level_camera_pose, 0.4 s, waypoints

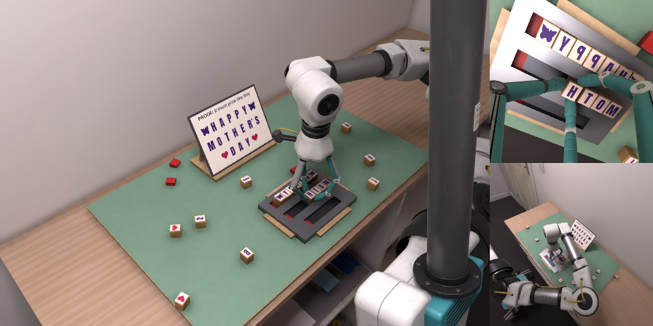R 153 739 718, 3 100 3, 73 -5 68, 19, tips 0 -13 198, 15 7 199, -17 8 199. Base. Camera 780, 0 66 75, 100 0 0
R538685429503600503573495568019t500500500i500500500m500500500 B500500500

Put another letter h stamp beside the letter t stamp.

R539685430503600503573495568005t500504499i484497495m516496495
